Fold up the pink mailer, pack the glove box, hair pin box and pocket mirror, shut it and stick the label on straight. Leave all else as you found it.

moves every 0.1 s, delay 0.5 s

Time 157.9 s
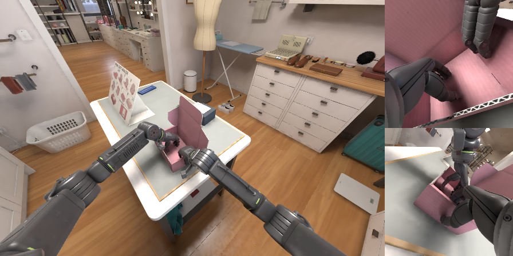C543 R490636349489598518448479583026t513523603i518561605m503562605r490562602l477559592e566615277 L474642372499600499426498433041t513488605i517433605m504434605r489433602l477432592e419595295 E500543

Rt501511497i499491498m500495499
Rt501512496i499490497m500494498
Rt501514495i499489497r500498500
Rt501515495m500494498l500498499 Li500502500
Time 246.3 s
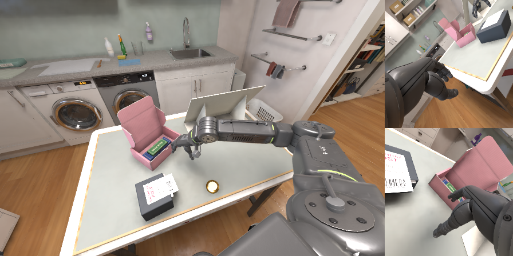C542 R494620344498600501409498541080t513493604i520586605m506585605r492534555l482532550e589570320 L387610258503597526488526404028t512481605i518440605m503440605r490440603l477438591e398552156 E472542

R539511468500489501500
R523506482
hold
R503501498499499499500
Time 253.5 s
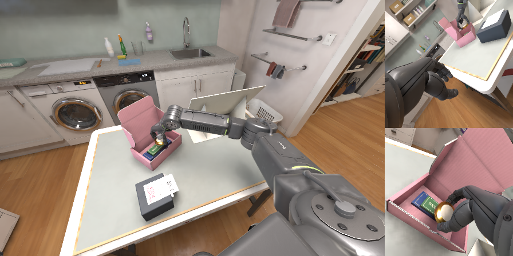C542 R461619369498600501419498558049t512506604i520567605m505568605r491535547l482535543e553577333 L387610258503597526488526404028t512481605i518440605m503440605r490440603l477438591e398552156 E472542

R484539512
R493539505
R499530501
R501517500
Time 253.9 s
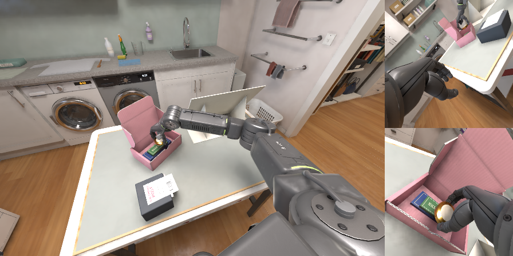C542 R458621371498600501419498558049t512506604i520567605m505568605r491535547l482535543e549577334 L387610258503597526488526404028t512481605i518440605m503440605r490440603l477438591e398552156 E472542

R501508500
hold
hold
hold
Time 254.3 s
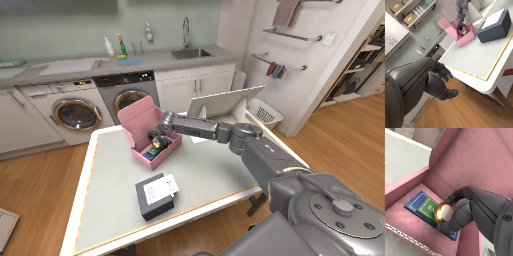C542 R454633374498600501419498558049t512506604i520567605m505568605r491535547l482535543e543582332 L387610258503597526488526404028t512481605i518440605m503440605r490440603l477438591e399552156 E472542

Rt502519498i500492499m500492498r500501500
Rt501506500i500497500m500497500r500501500
Rt500499500i500501500m500501500r500499500
Rt500499500m500501500r500499500
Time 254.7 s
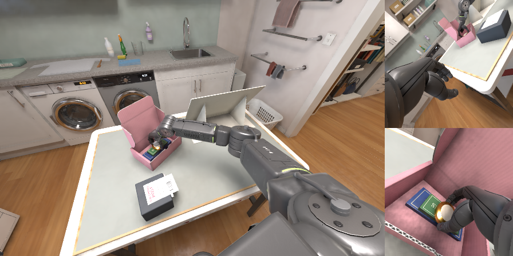C542 R454635374498600502419498558050t512505604i520567605m505568605r491536547l482535543e543583332 L387610258503597526488526404028t512481605i518440605m503440605r490440603l477438591e398552156 E472542

Rt500499500i500502500m500502500
Rt500498500i500502500m500502500
Rt500495500i500507500m500507500r500500501l500499501
Rt501494500i500510500m500509500
Rt501497500m500507500r500499505l500499502
Rt501500500r500499504l501499505
Rt500502500
Rr500500502
Rt500501500
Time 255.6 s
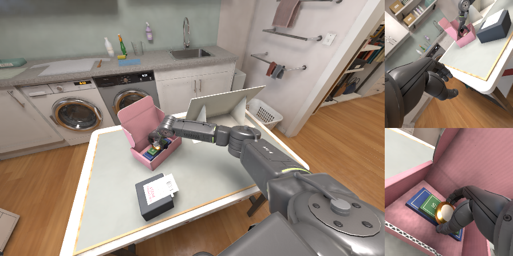C542 R454635374498600502419497558064t512499604i520575605m505576605r491535548l481535544e543583331 L387610258503597526488526404028t512481605i518440605m503440605r490440603l477438591e398552156 E472542

Rr500500502l500500501
hold
Rr500500502
hold
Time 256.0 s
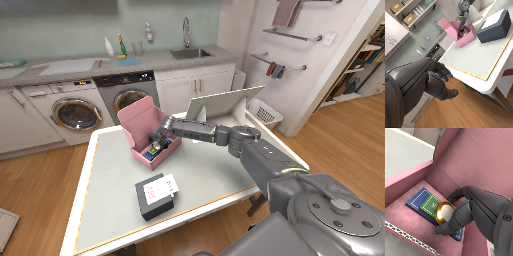C542 R454635374498600502419497558067t512499604i520579605m506579605r491534554l482533549e543583331 L387610258503597526488526404028t512481605i518440605m503440605r490440603l477438591e398552156 E472542

Rl500499501
hold
R502499500
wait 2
R502477499t500507500i500494500m500495500e503488505 L515501516t500495500i499504500m500505500r500506499l500505500
R505458497t500512500i500489500m500489500e509480508 L529502533501500500500
R515447490t500512500i500488500m500488500 L542503547502500500500t500495500i500504500m500505500r500506500l500505500
R528451481t500504500i500499500m500499500 L547503552503500500500t500495500i500504500m500505500r500505500l500505500
R541459472500500501500t501511499i499496500m500496499r500500498l501501498 L549503553504500500500t500496500i500504500m500505500r500505500
R546465468501500502500t500499500i500499500m500499500r501500500l501500500 L549502554t500495500i500504500m500505500r500504500l500505500
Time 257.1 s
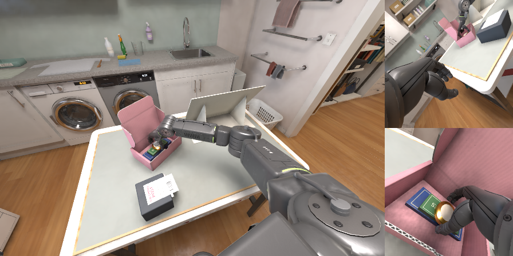C542 R454634374498600502419497558064t512501604i520578605m506578605r491534555l482532550e543582332 L387610258503597526488526404026t512480605i518441605m503441605r490442602l477439591e398552156 E472542

R536461476503500505500t500506499i500494499m500494499r500500499l500500499 L548501554504499500500t500495500i500504500m500504500l500504500
R519452490505500508500t500498500i500499500m500498500r500500501l500500501 L547501554504499500500i500504500
R500444505507500510500 L546502554504499500500t501490497i500505499m501503499
R487441515508500512500e497483506 L546502554504499500500t500499500i500502500m500501500e483508587
